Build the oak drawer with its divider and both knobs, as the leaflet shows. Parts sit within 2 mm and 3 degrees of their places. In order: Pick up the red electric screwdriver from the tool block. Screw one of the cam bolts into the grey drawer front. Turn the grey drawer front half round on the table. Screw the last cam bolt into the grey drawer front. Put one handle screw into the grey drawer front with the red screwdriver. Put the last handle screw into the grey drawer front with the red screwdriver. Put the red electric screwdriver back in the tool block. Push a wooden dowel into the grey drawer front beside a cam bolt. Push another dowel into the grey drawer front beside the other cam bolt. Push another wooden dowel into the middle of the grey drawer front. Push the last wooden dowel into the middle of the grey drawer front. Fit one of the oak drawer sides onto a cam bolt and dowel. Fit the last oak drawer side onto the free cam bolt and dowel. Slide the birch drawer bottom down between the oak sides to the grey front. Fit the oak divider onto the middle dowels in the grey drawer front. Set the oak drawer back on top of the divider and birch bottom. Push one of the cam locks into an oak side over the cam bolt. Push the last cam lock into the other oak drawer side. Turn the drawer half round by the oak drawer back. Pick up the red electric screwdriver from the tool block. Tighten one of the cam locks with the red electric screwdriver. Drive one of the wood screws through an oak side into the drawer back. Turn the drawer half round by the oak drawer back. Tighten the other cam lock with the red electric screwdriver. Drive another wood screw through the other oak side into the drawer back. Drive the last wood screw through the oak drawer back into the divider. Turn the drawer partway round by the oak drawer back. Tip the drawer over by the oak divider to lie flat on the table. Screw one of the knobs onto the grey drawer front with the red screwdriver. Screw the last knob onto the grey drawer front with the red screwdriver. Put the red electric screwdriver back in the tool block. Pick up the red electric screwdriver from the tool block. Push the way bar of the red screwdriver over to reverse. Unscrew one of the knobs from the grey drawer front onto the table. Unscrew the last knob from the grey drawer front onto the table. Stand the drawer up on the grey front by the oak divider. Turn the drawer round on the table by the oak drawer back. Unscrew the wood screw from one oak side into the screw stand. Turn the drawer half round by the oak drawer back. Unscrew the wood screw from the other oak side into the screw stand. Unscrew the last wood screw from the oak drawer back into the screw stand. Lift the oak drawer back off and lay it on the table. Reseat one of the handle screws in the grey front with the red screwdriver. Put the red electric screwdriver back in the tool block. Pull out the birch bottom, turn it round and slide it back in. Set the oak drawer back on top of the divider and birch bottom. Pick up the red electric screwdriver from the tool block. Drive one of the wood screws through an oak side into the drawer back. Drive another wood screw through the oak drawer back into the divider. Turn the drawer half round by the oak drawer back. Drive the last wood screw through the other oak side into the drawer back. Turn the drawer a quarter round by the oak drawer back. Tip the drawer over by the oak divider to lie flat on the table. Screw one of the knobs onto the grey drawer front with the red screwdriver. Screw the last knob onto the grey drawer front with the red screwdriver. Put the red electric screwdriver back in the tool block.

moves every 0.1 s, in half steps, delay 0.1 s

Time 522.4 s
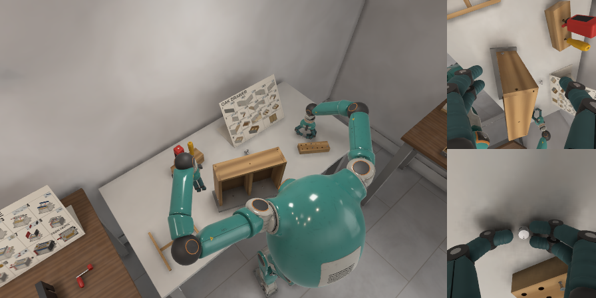C554 R619851533501600499592499461020t500481629i512518630m488518630e652748483 L465768412511593535472469591110t500565645i512437647m488437647e465725318

hold
Rt500501500i500499500m500499500
Rt500505500i500495500m500495500
hold
Rt500504500i500495500m500495500
Rt500503500i500495500m500495500
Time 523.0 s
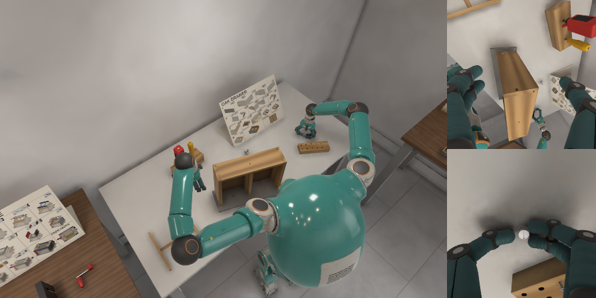C554 R619851533501600499592499461014t500484629i512515631m488515631e652748483 L465768412511593535472470591110t500565645i512437647m488437647e465725318

Rt500503500i500495500m500495500
Rt500503500i500495500m500495500
Rt500499500i500495500m500495500
Rt500500499i500499499m500499499
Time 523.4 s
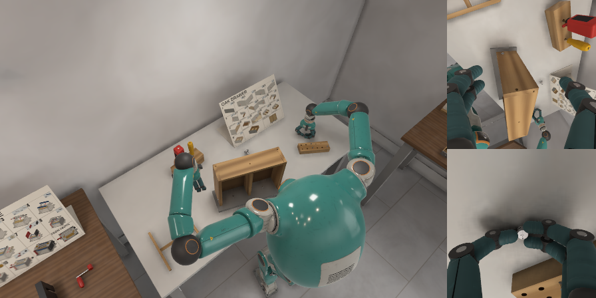C554 R619851533501600499592499461006t500487630i512510631m488510631e652748483 L465768412511593535472470591110t500565645i512437647m488437647e465725318

Rt500502498m500499498
hold
Rt500504498i500498499m500498499
Rt500503499
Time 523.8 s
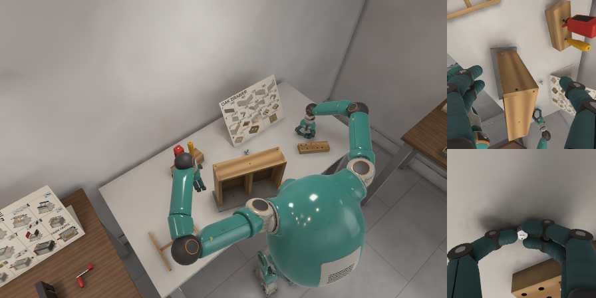C554 R619851533501600499592499461005t500487629i512509630m488509630e652748483 L465768412511593535472470591110t500565645i512437647m488437647e465725318

hold
hold
R500496500
R500490500
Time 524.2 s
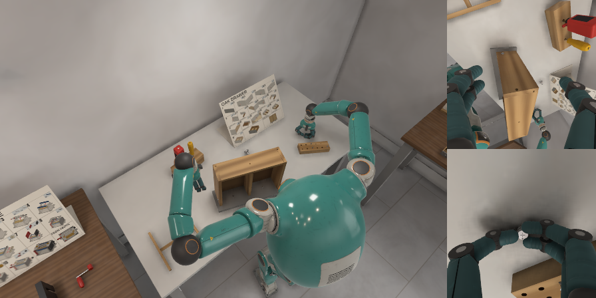C554 R619851533501600499592499461004t500488629i512508630m488509630e652748483 L465768412511593535472469591110t500565645i512437647m488437647e465725318

R500480500
R500474500
R502470500
R502472500
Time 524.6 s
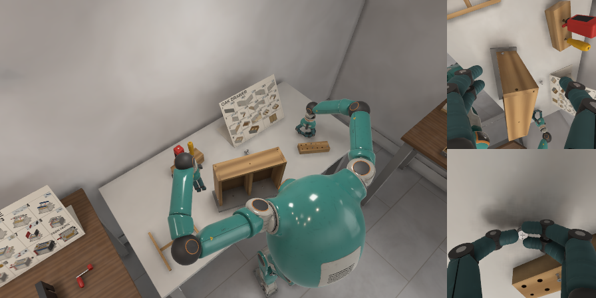C554 R619848533501600499592499461004t500488629i512508630m488509630e653745483 L465768412511593535472470591110t500565645i512437647m488437647e465725318

R500478500
R500486500
R500492502
hold
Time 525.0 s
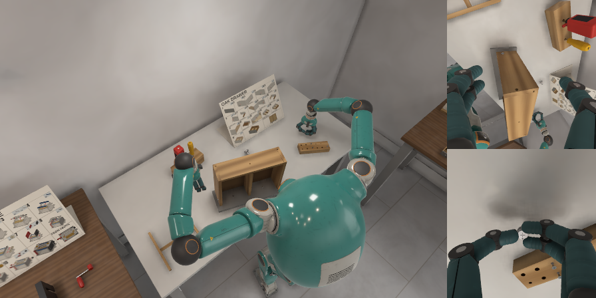C554 R619843532501600499592499461004t500488629i512508630m488509630e654742482 L465768412511593535472469591110t500565645i512437647m488437647e465725318

hold
hold
R487492495503494503500
R469480491508488508500
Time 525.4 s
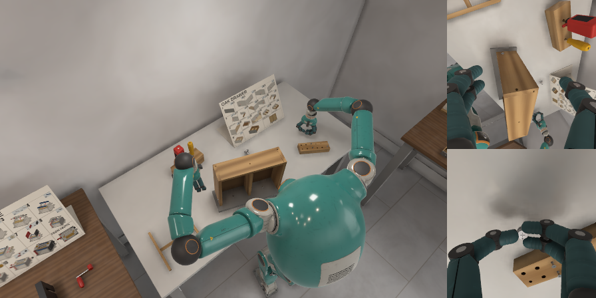C554 R619842533501600500592499461004t500488629i512508630m488509630e654742482 L465768412511593535472470591110t500565645i512437647m488437647e465725318

R446462483517480514500
R425450476524472520500
R413444469527464525500
R407442466529460527500e533474481
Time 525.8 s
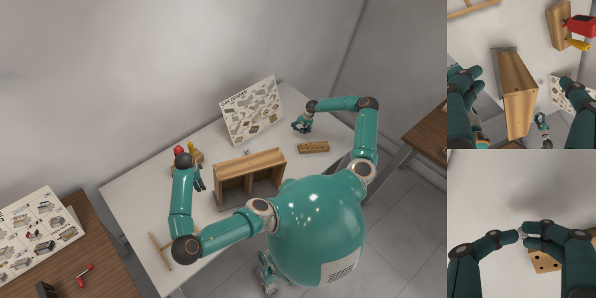C554 R606833529488598513597515479004t500488629i512508630m488509630e657736480 L465768412511593535472469591110t500565645i512437647m488437647e465725318

R408442464530460530500
R413446461532460530500
R418454456532458530500
R425462452532456530500
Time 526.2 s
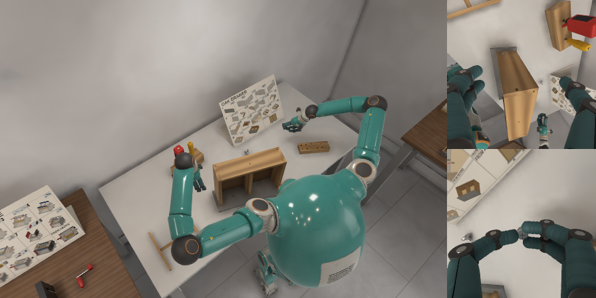C554 R588822523466590526594533509004t500488629i512508630m488509630e663731476 L465768412511593535472470591110t500565645i512437647m488437647e465725318

R432470447532456532500
R442480441530456532500
R453492436530458530500
R465498432532458530500
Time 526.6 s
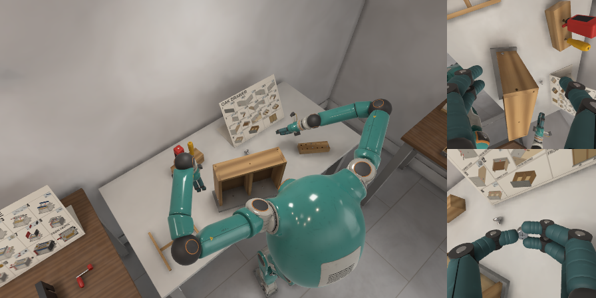C554 R571815510435570530573546550004t500488629i512508630m488509630e669734474 L465768412511593535472470591110t500565645i512437647m488437647e465725318

R478506435530462530500
R487512441527466525500
R492516445524470522500
R496520448522472522500
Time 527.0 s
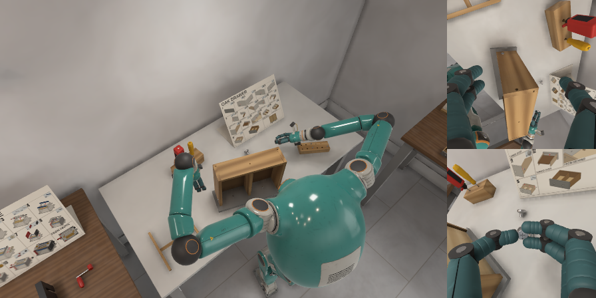C554 R566816496417550522547544577004t500488629i512508630m488509630e680753472 L465768412511593535472469591110t500565645i512437647m488437647e465725318

R502522449520474519500
R506524450520476519500
R508532438524472522500
R514546421527466527500
